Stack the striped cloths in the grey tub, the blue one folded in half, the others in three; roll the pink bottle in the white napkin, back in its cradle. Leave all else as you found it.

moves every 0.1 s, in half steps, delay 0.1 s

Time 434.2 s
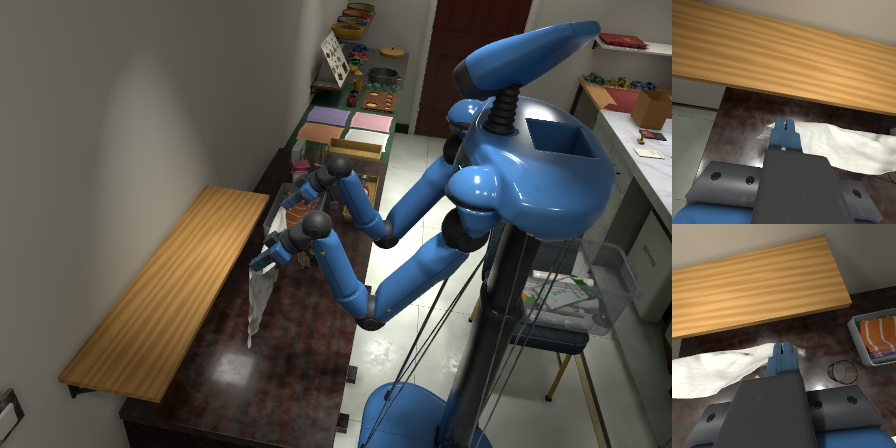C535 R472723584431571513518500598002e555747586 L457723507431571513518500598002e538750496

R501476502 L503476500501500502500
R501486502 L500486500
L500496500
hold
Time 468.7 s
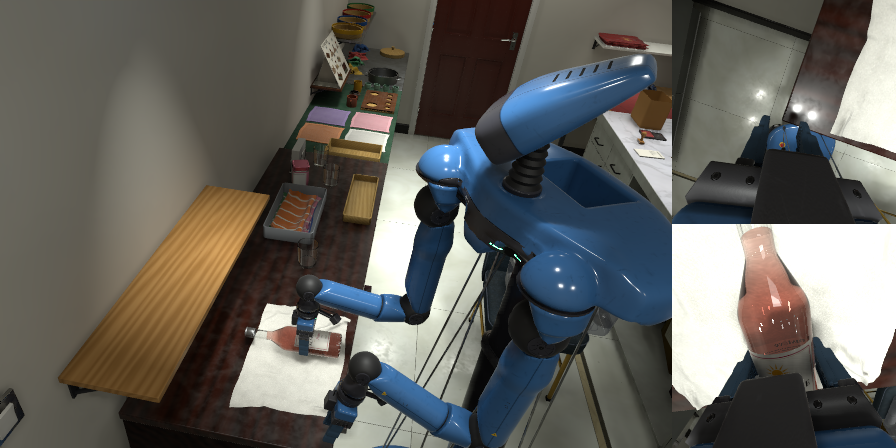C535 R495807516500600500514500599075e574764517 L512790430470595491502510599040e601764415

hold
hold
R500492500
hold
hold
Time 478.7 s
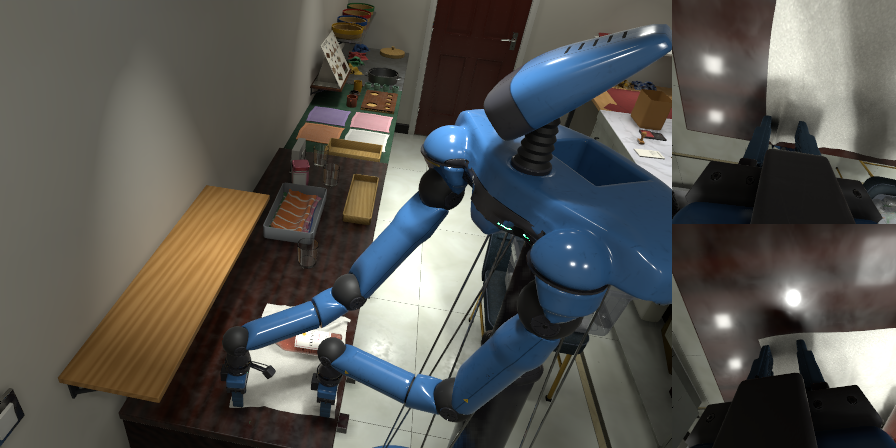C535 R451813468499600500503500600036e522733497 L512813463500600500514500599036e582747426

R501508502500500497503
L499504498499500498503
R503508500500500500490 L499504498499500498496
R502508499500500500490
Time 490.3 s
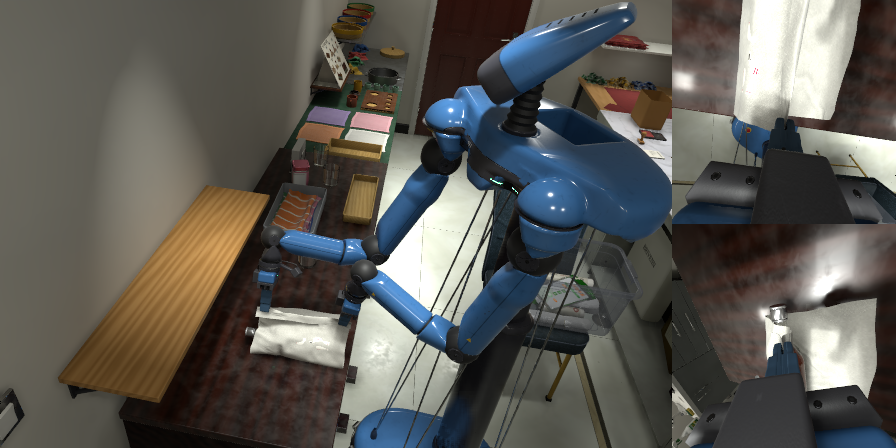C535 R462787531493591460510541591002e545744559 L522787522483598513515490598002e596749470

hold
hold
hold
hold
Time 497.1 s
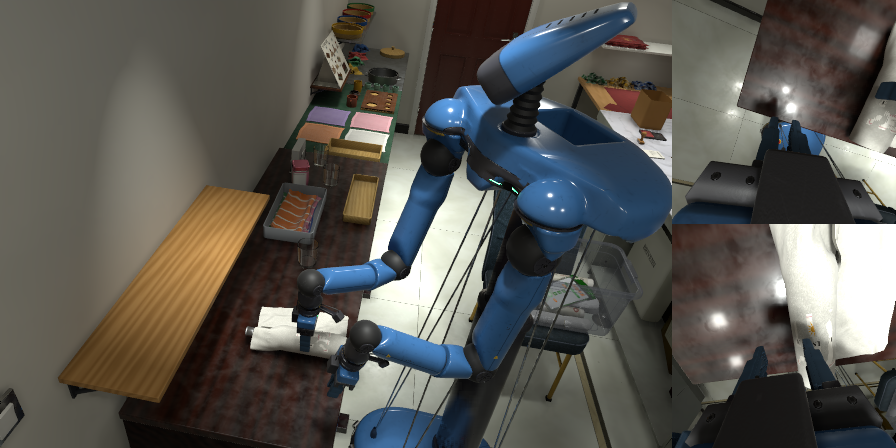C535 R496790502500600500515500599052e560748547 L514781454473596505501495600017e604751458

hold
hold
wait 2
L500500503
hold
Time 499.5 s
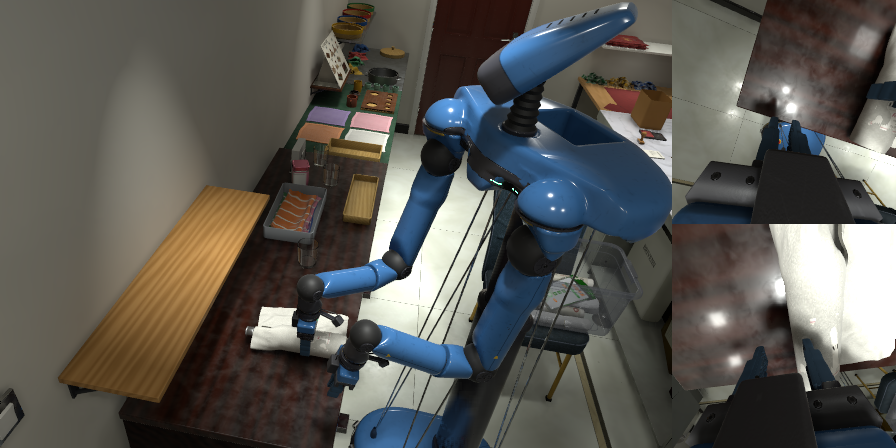C535 R496795503500600500514500599052e561748548 L514781454473596505501495600017e605751458

R506502536
R506504533
R506506533
R506506533
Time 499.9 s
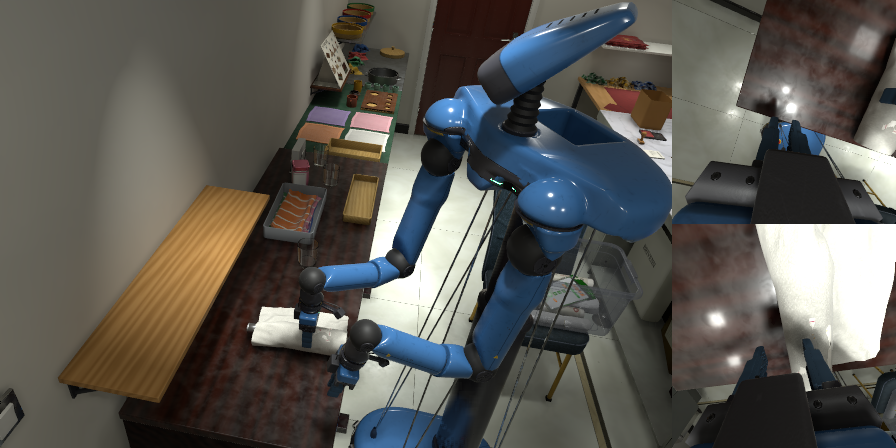C535 R497794512500600500514500599052e565749552 L514781454473596505501495600017e605751458

R505506532
R505506532
R506506533
R505506535
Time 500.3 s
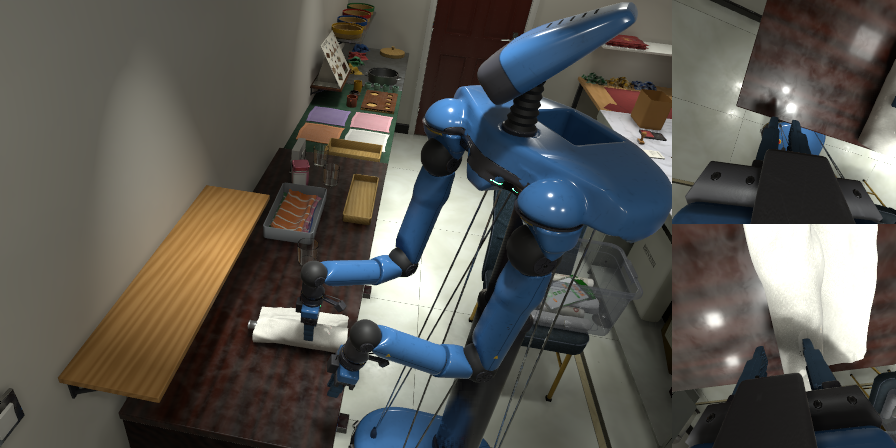C535 R498794517500600500514500599052e567750554 L514781454473596505501495600017e605751458

R506508533
R505508532
R505506532
R507506531
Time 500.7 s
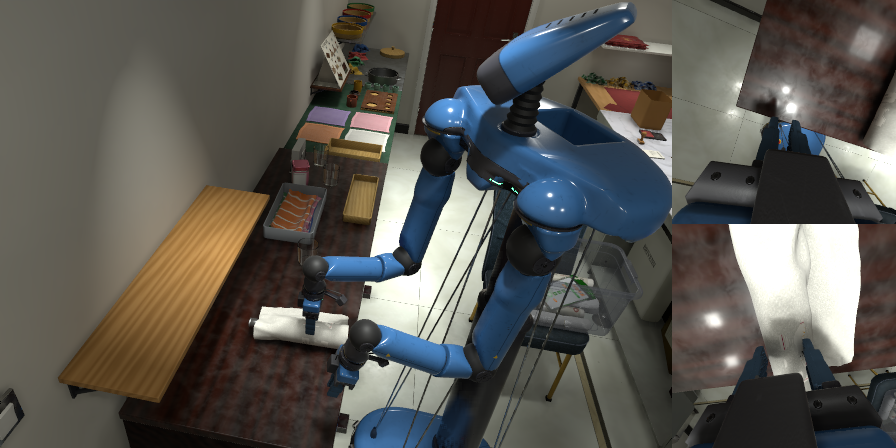C535 R499796525500600500514500599052e571751557 L514781454473596505501495600017e604751458

R505506529
R505504529
R504500530
R505500532
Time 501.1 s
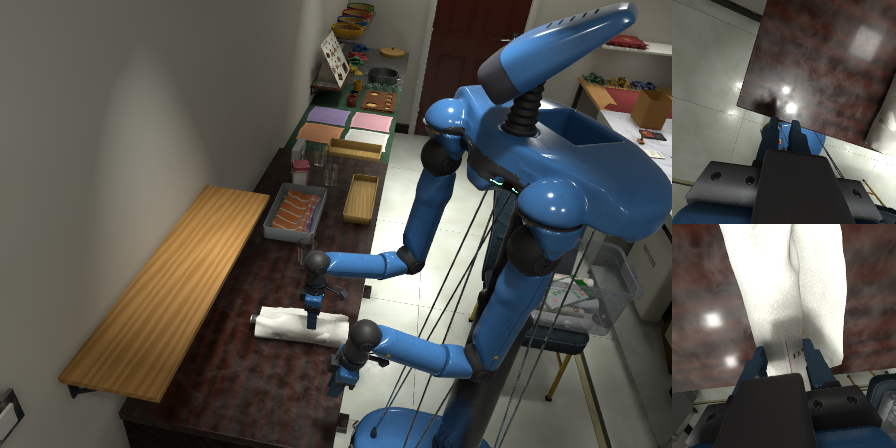C535 R500796531500600499514501599052e574751559 L514781454473596505501495600017e605751458

R505502532
R505504532
R505504535
R506504536
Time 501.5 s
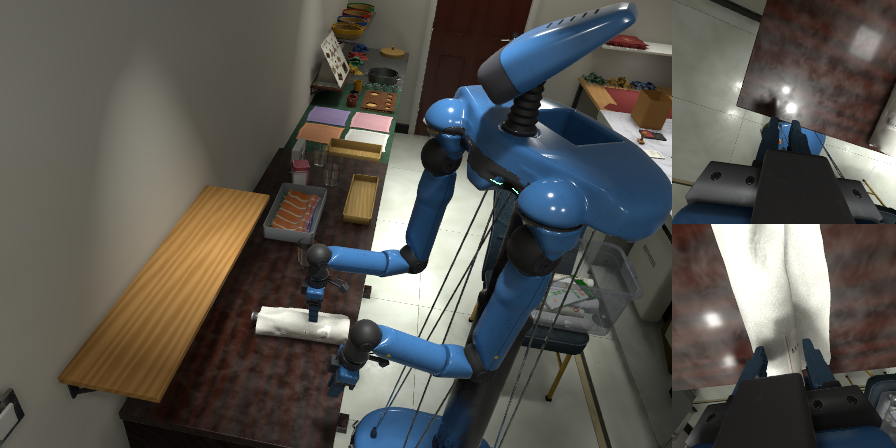C535 R501795537500600499514501599052e576751560 L514781454473596505501495600017e605751458

R505506535
R506506533
R506506533
R505504535
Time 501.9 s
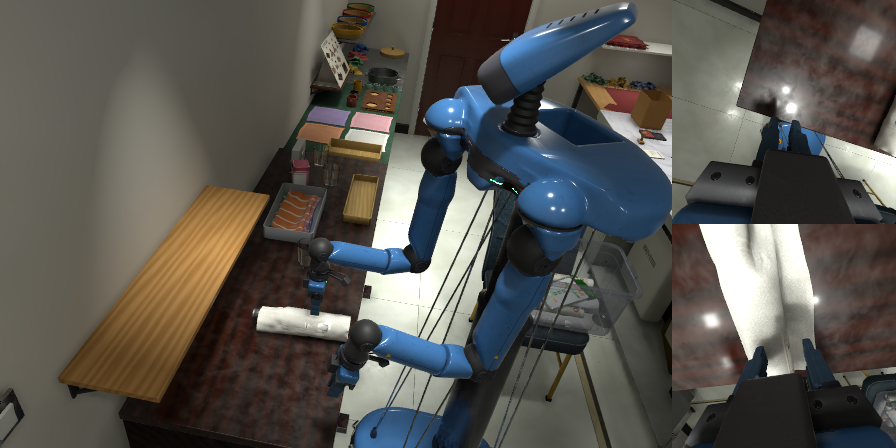C535 R502794544500600499514501599052e578751561 L514781454473596505501495600017e605751458

R506504533
R505506532
R505506532
R505506532
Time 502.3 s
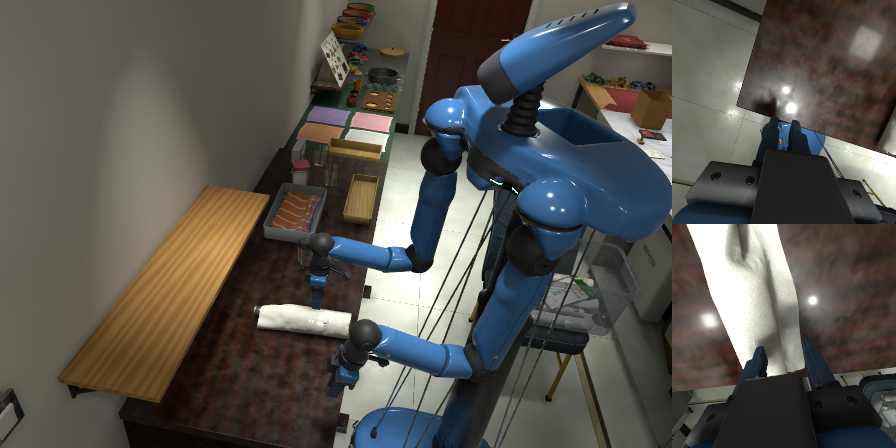C535 R503795551500600499514501599052e580751561 L514781454473596505501495600017e604751458

R505504529
R502502519
hold
R500500500
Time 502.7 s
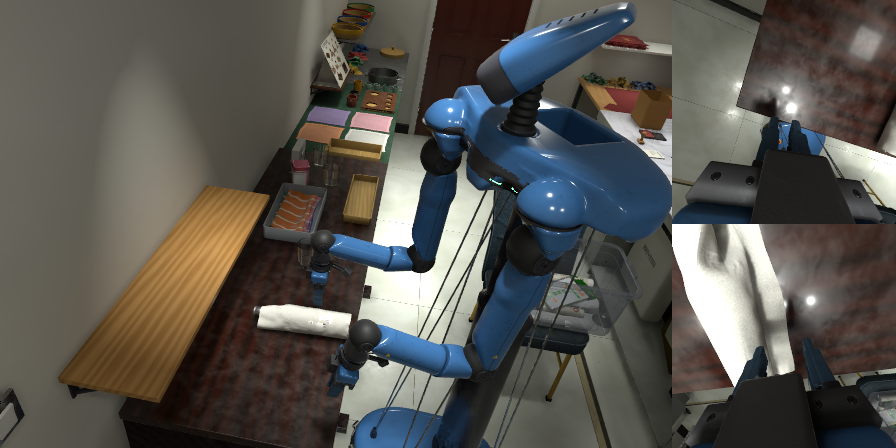C535 R503796556500600500514500599052e582751561 L514781454473596505501495600017e604751458

hold
hold
hold
R500500500
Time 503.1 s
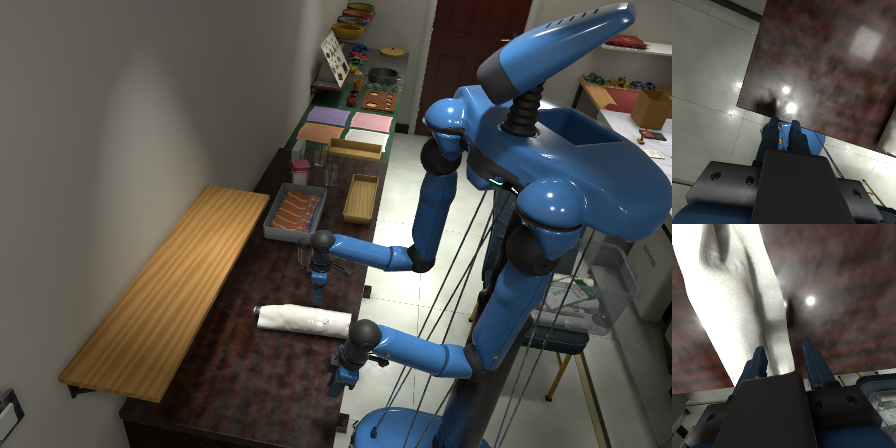C535 R503796556500600500514500599052e582751561 L514781454473596505501495600017e604751458

hold
R500490497
R501480494500502500500
R499476493
R498480488
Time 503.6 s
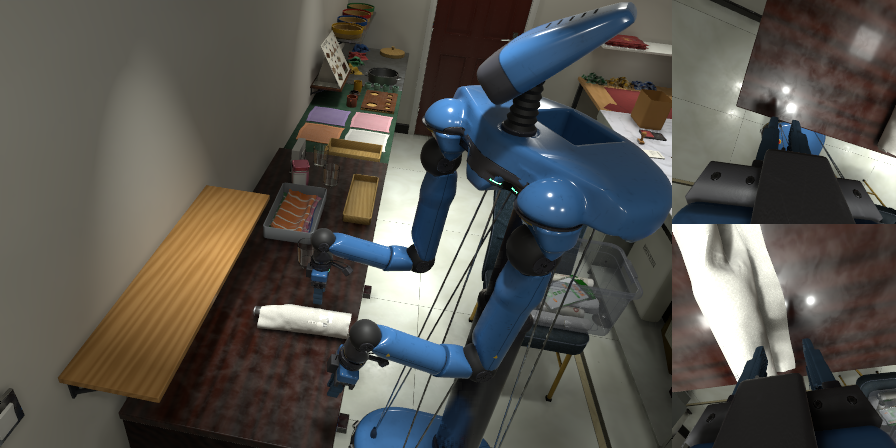C535 R504793555500600500515500599052e582751561 L514781454473596505501495600017e605751458

R498486471
R493494452
R488498430
R485498417
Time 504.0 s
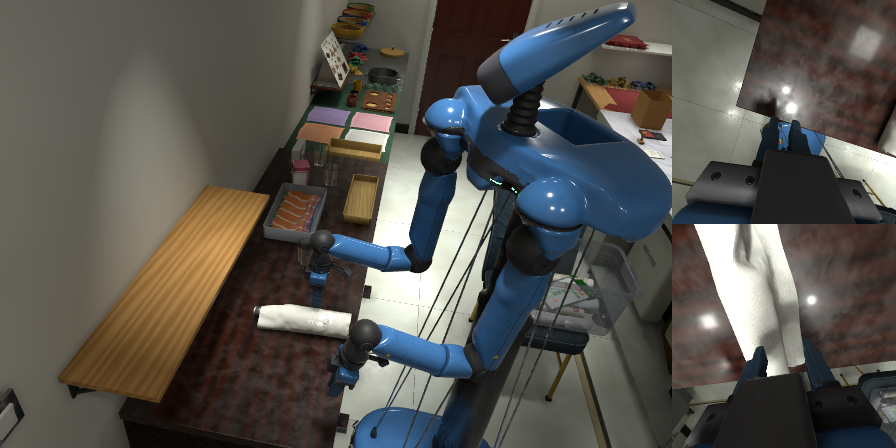C535 R502791547500600500515500599052e579751561 L514781454473596505501495600017e605751458

R487498423
R490498433
R493504452
R495510468498500501500
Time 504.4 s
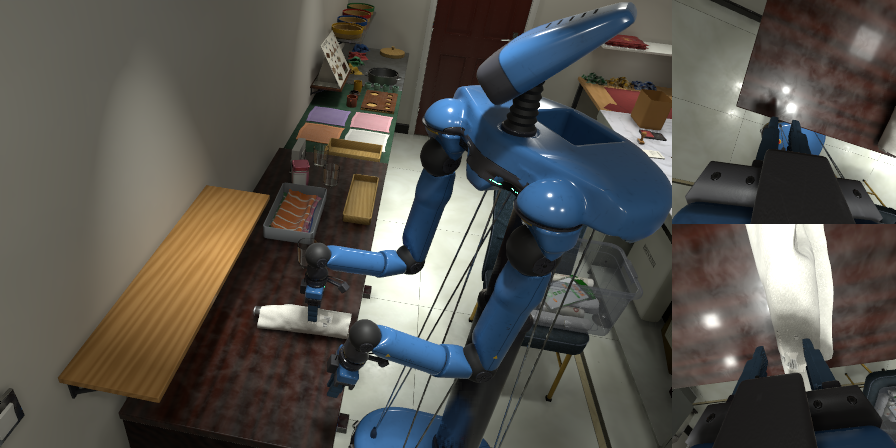C535 R500791531500600500515500599052e573751559 L514781454473596505501495600017e605751458

R497516477
R498518481
R498518484
R498514488
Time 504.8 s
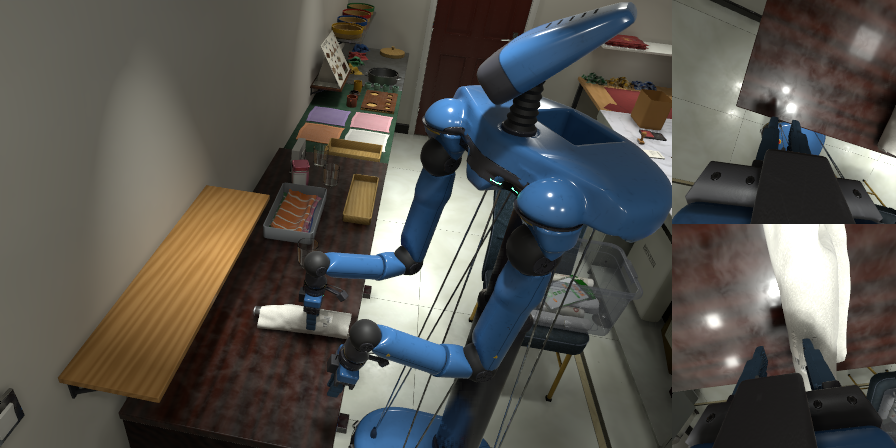C535 R499795526500600500515500599052e571751557 L514781454473596505501495600017e605751458

R499508496
hold
R500502500
hold
hold
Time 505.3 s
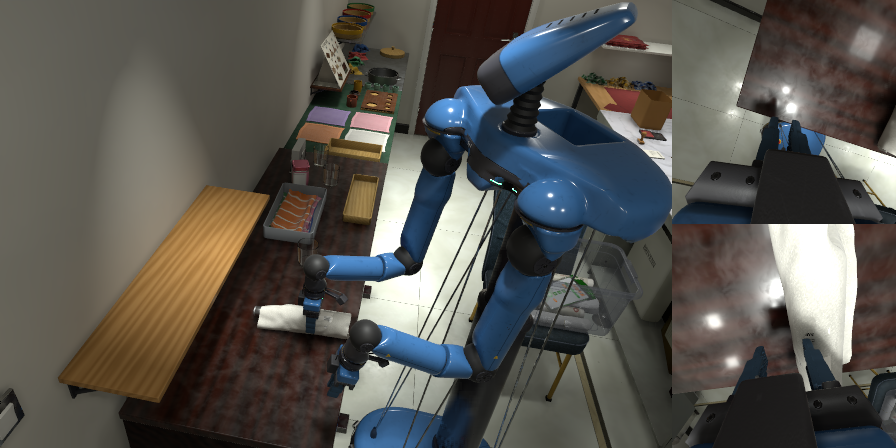C535 R499796525500600500515500599052e571751557 L514781454473596505501495600017e605751458

R501504502
R501504502500498500500
hold
R501504504
R502500516
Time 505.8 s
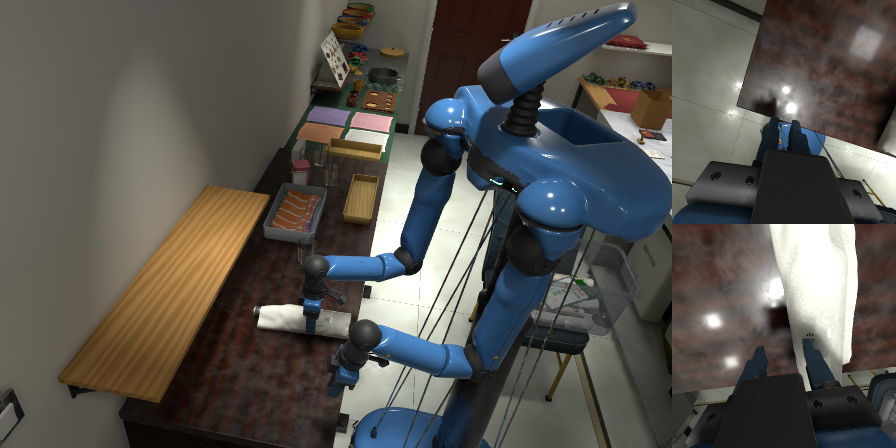C535 R499796525500600500514500599052e571751557 L514781454473596505501495600017e605751458

R504498527
R505500532
R506502533
R506504536
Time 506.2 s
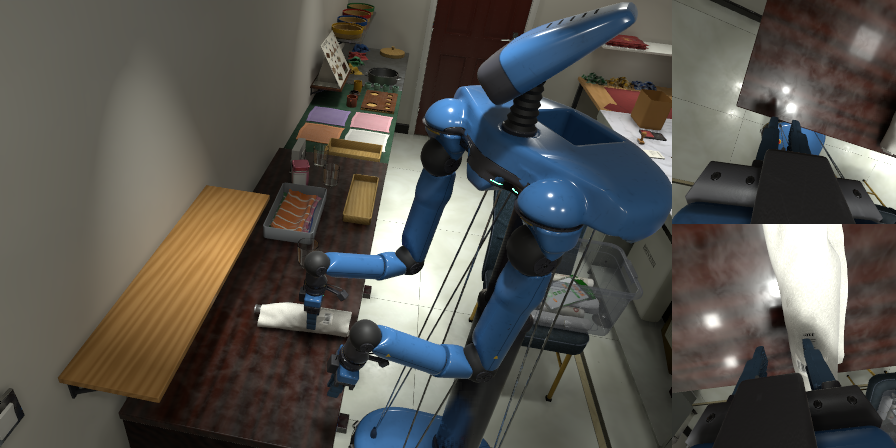C535 R499795529500600500514500599052e573751558 L514781454473596505501495600017e605751458

R505504535
R506506533
R506506533
R506504533
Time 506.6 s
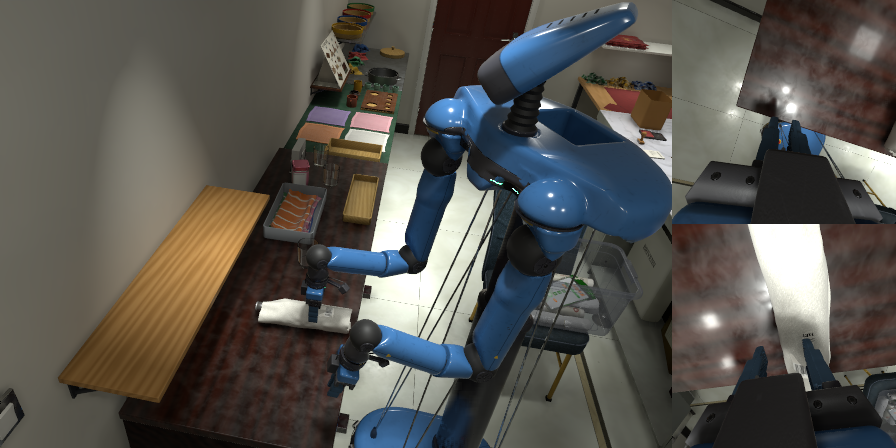C535 R501794537500600500514500599052e575751560 L514781454473596505501495600017e605751458

R506506533
R506506533
R505506535
R506506533
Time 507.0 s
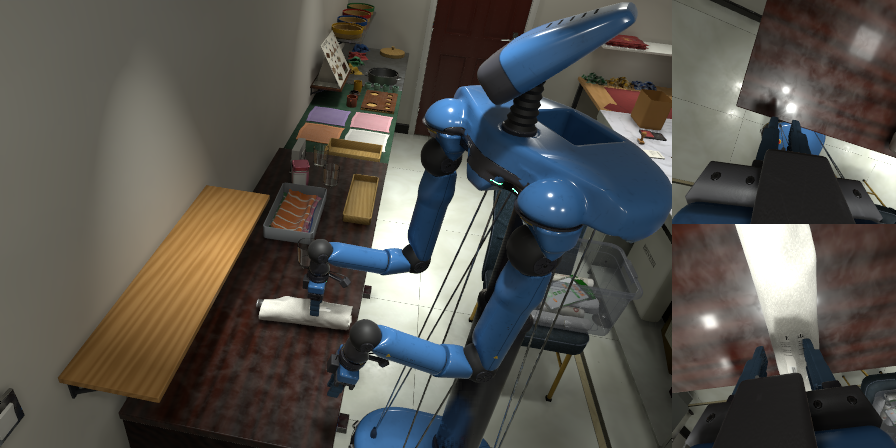C535 R502795544500600500514500599052e578751561 L514781454473596505501495600017e605751458

R505506532
R505504532
R507508531
R508510532
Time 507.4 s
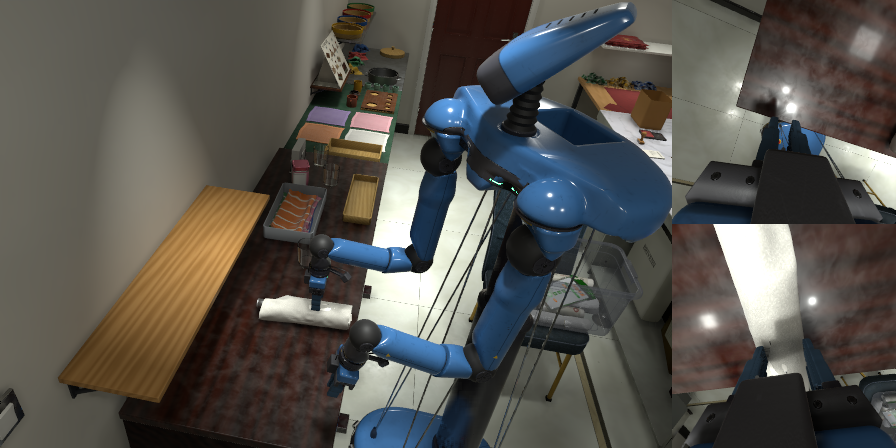C535 R502796551500600500514501599052e580751561 L514781454473596505501495600017e604751458

R507510535
R507506535
R507504535
R506504533
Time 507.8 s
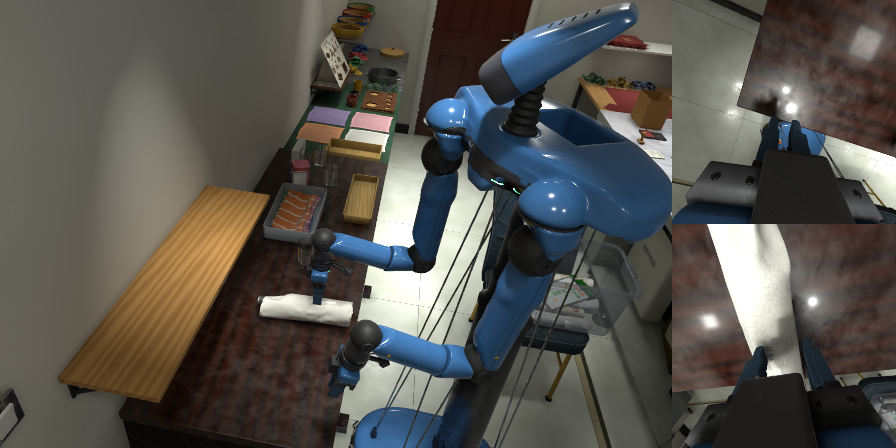C535 R503795557499600498514502599052e582751561 L514781454473596505501495600017e605751458

R506504533
R507502535
R507504535
R506504533
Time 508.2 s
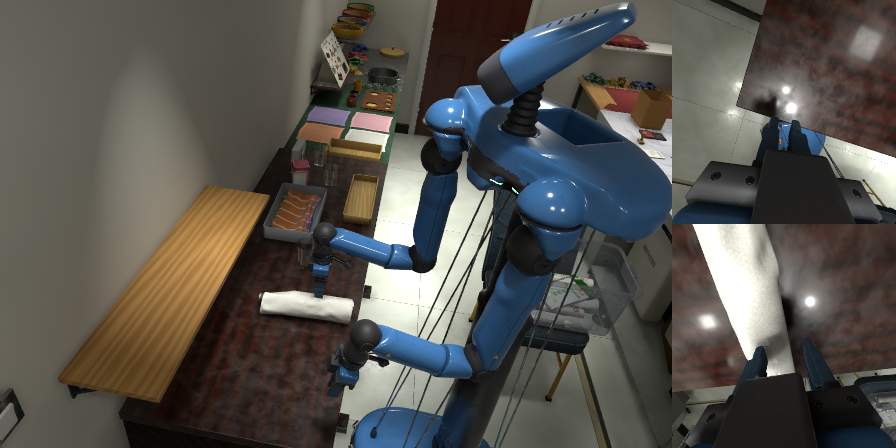C535 R504794564499600499514501599052e583751561 L514781454473596505501495600017e604751458

R506504533
R506504533
R506504533
R505502532
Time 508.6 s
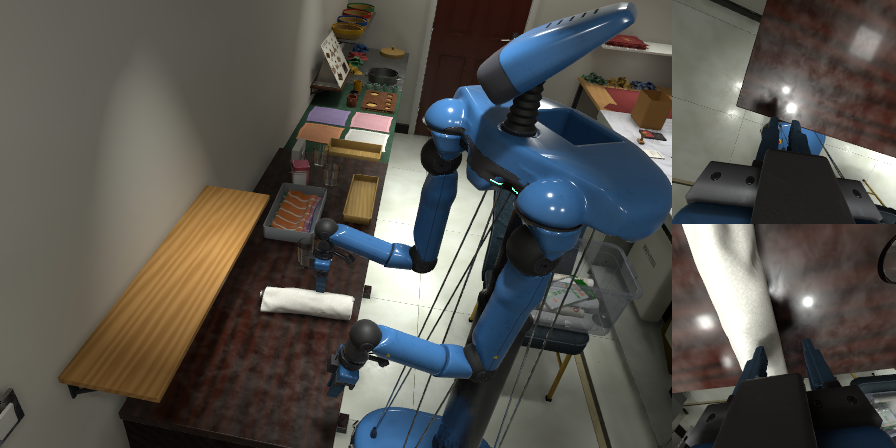C535 R506795572500600499514501599052e584751561 L514781454473596505501495600017e604751458

R507502531
R507506531
R505508529
R502506519
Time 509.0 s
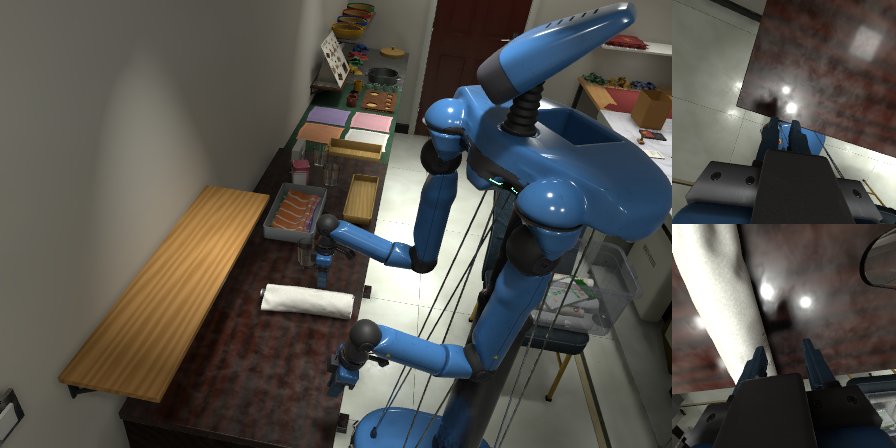C535 R507796578500600500514500599052e584751561 L514781454473596505501495600017e604751458

R501504507
hold
hold
hold
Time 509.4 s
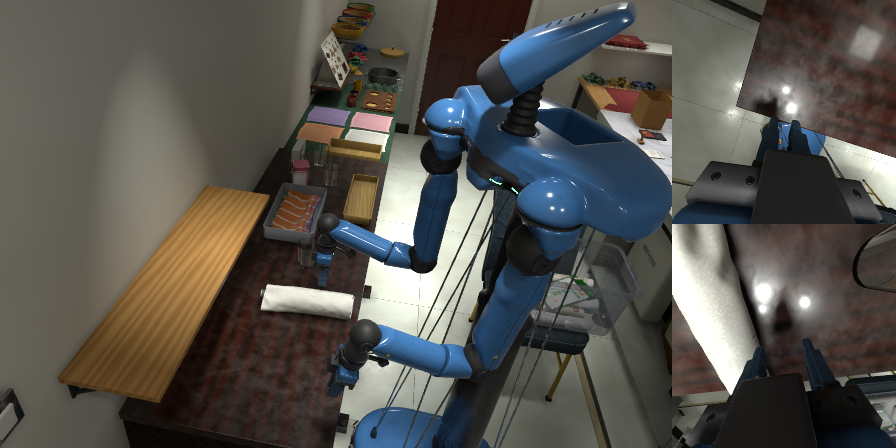C535 R507797581500600500514500599052e583751561 L514781454473596505501495600017e604751458

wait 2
R500500500
hold
R500490497
R499480496
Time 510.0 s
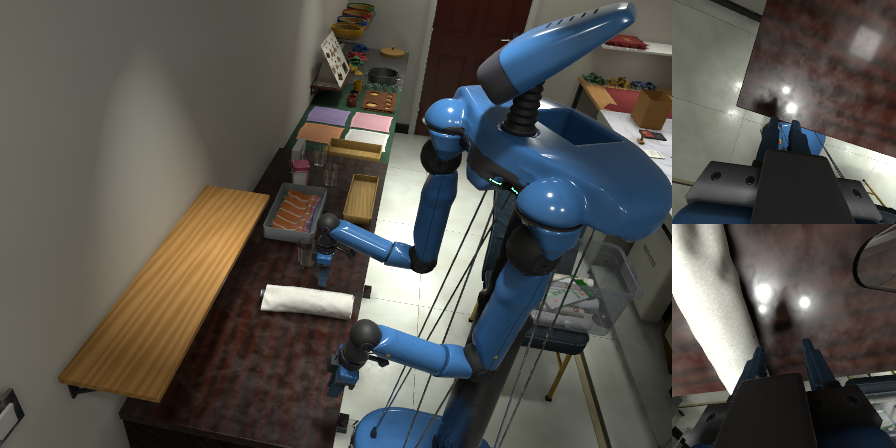C535 R507797581500600500514500599052e583751561 L514781454473596505501495600017e605751458

R498476494
R498478488
R493484472500502500500
R490490452
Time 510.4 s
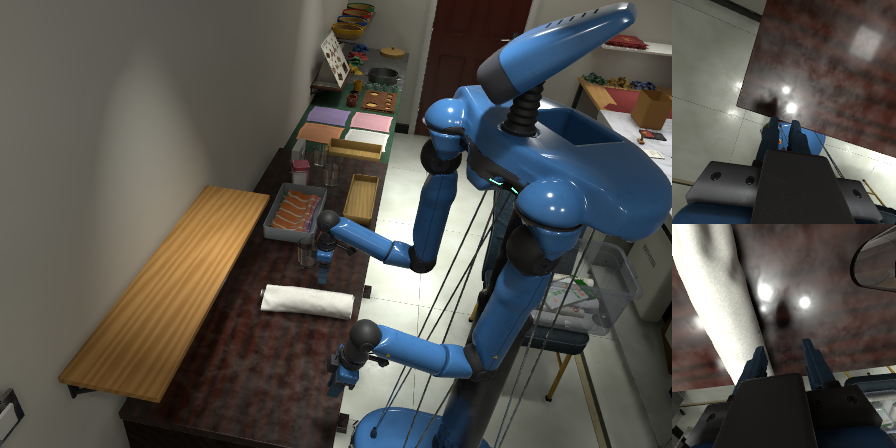C535 R507792579500600500514500599052e583751561 L514781454473596505501495600017e605751458

R485492427
R482494410
R483496411
R486498424
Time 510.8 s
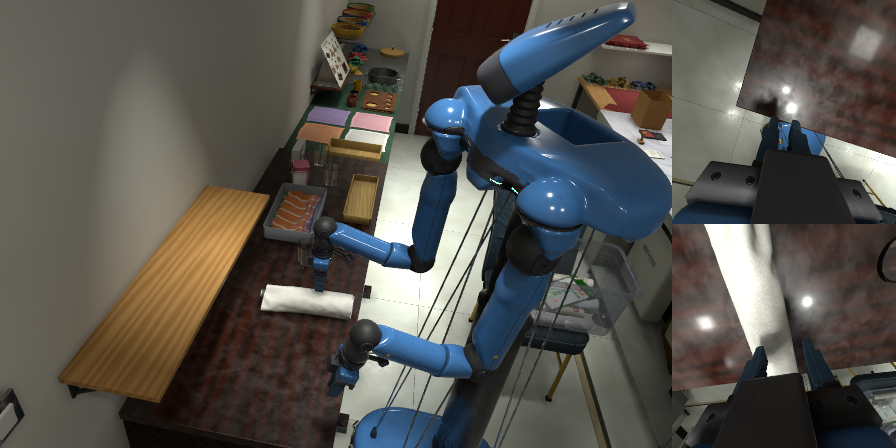C535 R504790564500600501515499599052e581751561 L514781454473596505501495600017e605751458

R489504445499500498500
R493510462
R496514473
R497518477
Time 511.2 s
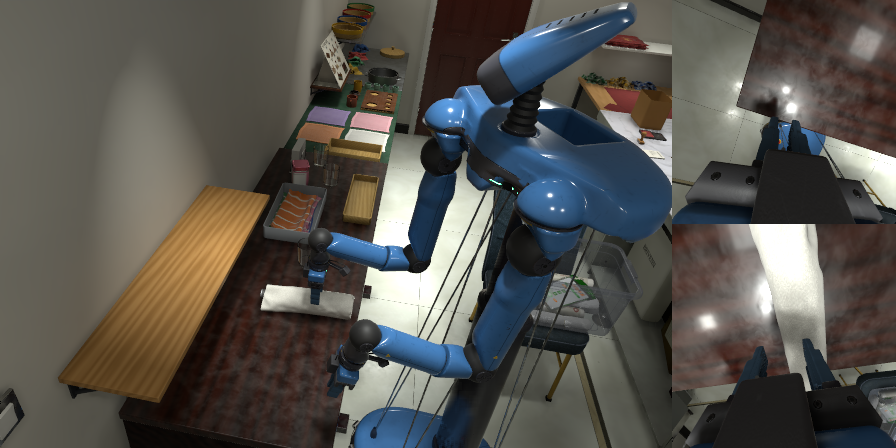C535 R501791551500600501515499599052e578751561 L514781454473596505501495600017e604751458

R496518483
R497516487
hold
R500502497
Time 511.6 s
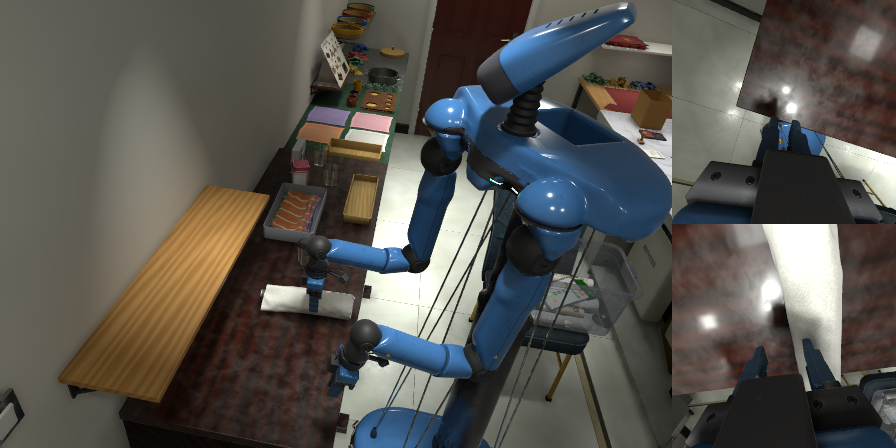C535 R500795547500600500515500599052e578751561 L514781454473596505501495600017e605751458

hold
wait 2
R501502502
R501504502500498500500
R501506502
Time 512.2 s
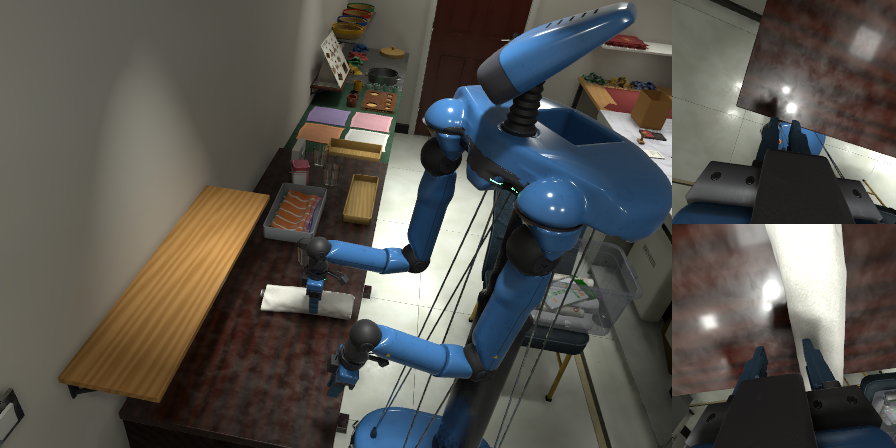C535 R501796547500600500515500599052e578751561 L514781454473596505501495600017e605751458

R501506502
R503502513
R504500525
R505500532
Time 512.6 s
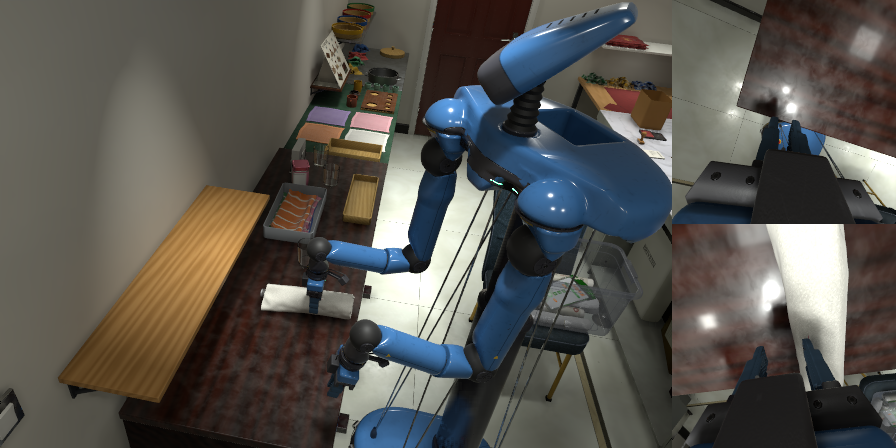C535 R501796548500600500514500599052e578751561 L514781454473596505501495600017e605751458

R506502533
R506504533
R506506533
R506508533
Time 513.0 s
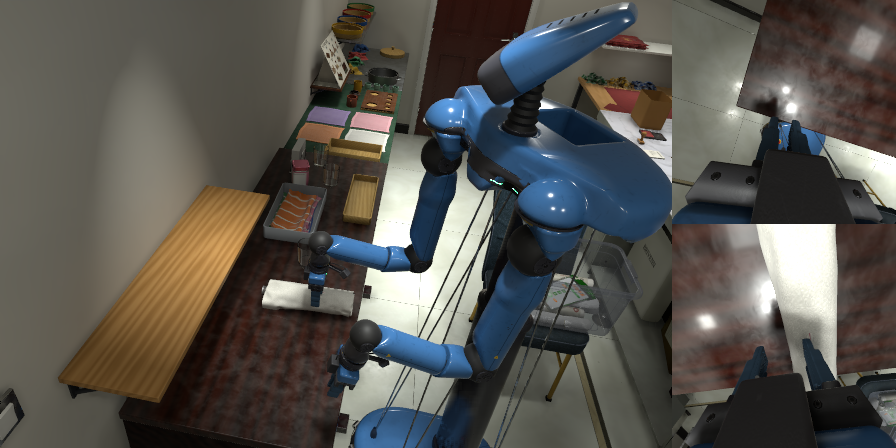C535 R502795554500600501514499599052e580751561 L514781454473596505501495600017e605751458

R505508532
R506508533
R506506533
R505508532
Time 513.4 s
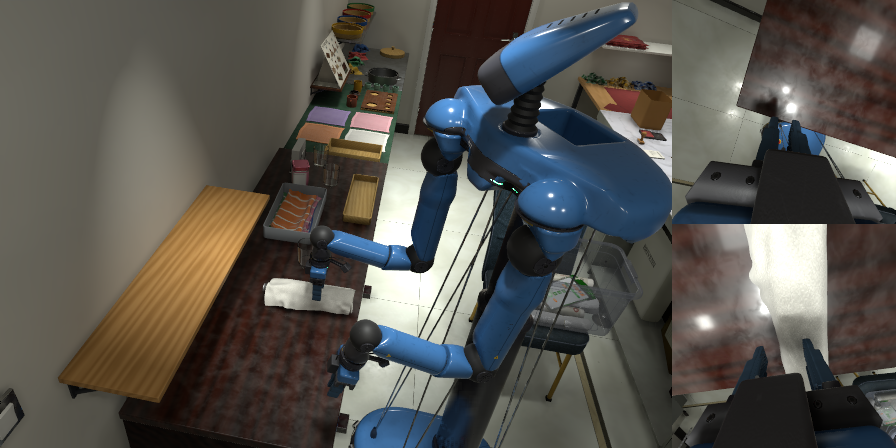C535 R503794561500600501514499599052e581751561 L514781454473596505501495600017e605751458

R505508532
R505508532
R505508532
R507508531
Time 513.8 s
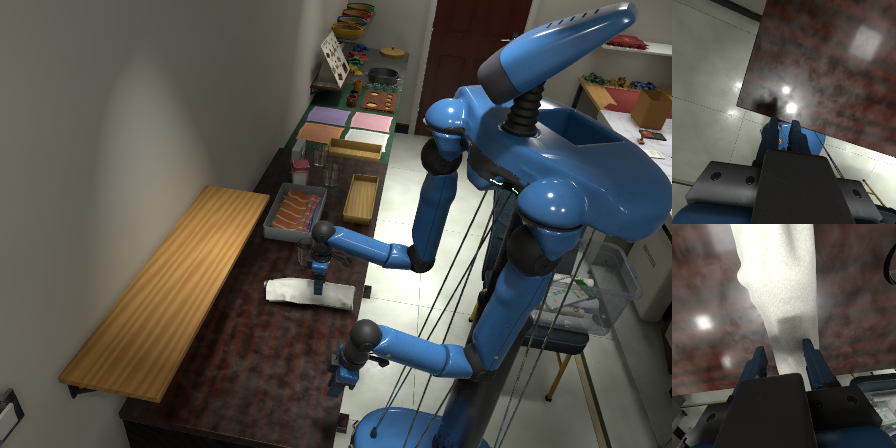C535 R504795568500600501514499599052e582751561 L514781454473596505501495600017e605751458

R505508529498500501500
R504504530
R505502529
R502504519
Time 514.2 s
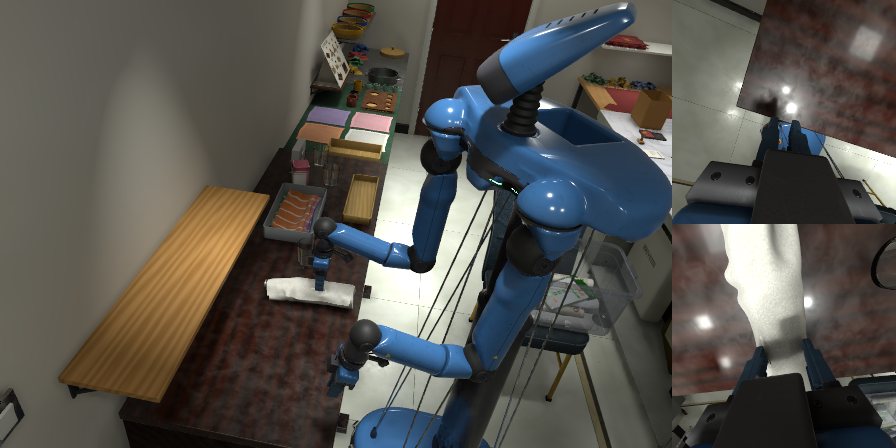C535 R505796575500600499514501599052e582751561 L514781454473596505501495600017e604751458

hold
hold
hold
R498496501504500499508
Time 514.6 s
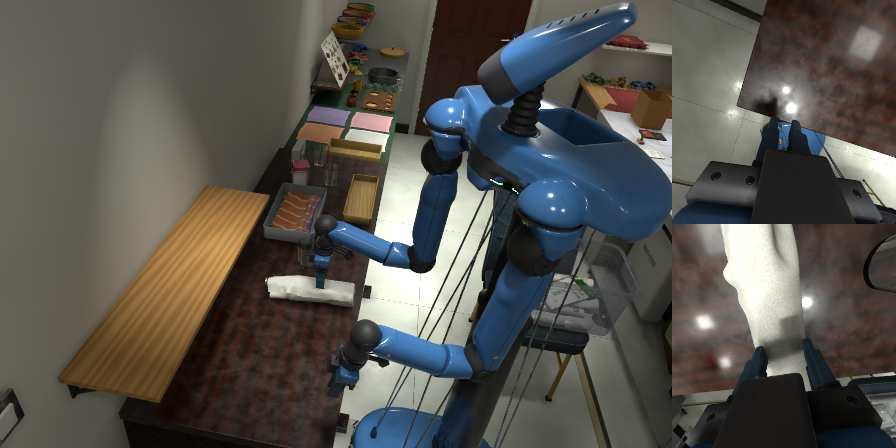C535 R505796577500600499514501599052e582751561 L514781454473596505501495600017e605751458

R497490500504500499525
R493488498
R493490498502500499540
R495494497500500500528
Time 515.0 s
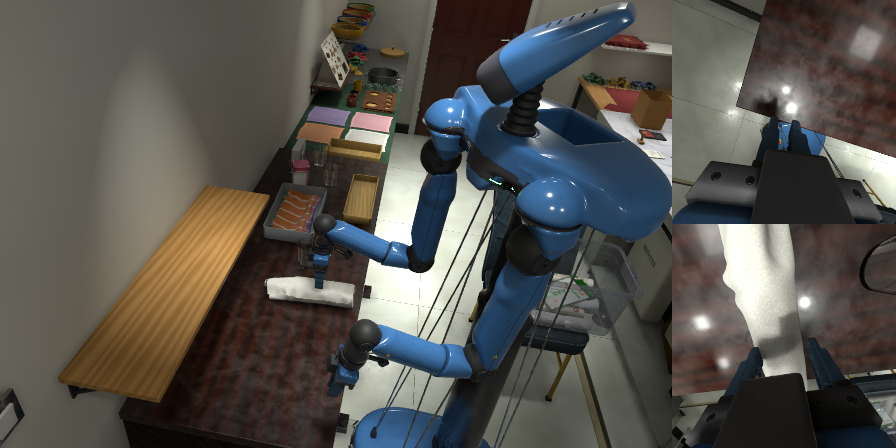C535 R504794577500600501514499599073e581751561 L514781454473596505501495600017e604751458

R498500497500500500500
R499510498
R500522500
R501528502
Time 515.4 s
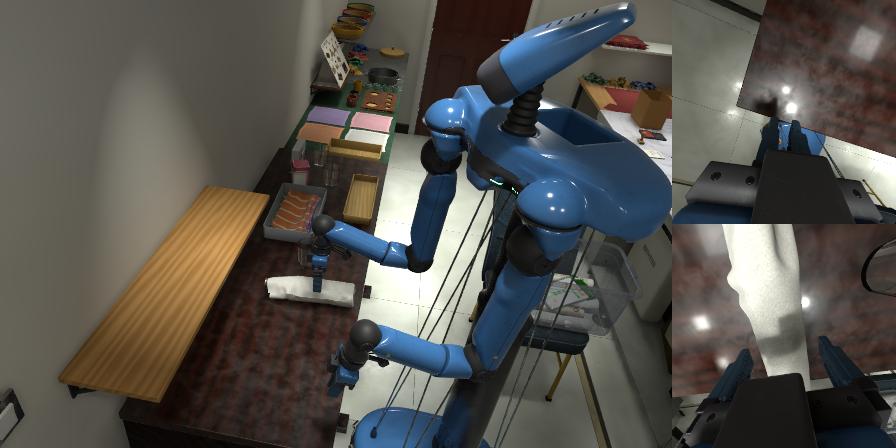C535 R503795576500600501514499599094e580751562 L514781454473596505501495600017e604751458

R501528502
R500528500
R500528500
R500526500
